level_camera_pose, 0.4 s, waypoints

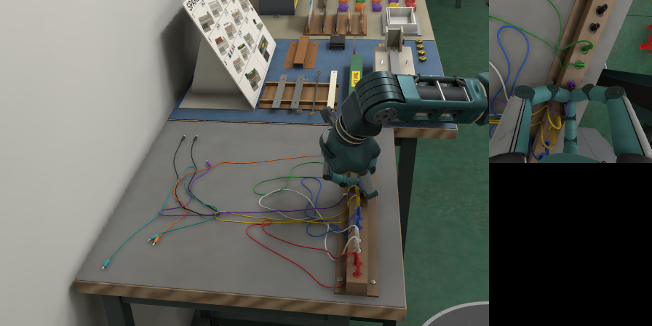R 182 647 910, 28 92 29, 94 -20 -28, 2, tips 0 -9 136, 7 4 136, -8 5 135. Base. Camera 677, -3 54 84, 100 6 0
R546662477528592529594480472002t500500500i500500500m500500500 B500500500

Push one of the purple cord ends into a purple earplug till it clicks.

R545662477528592529594480472004t500515488i482489482m519489483
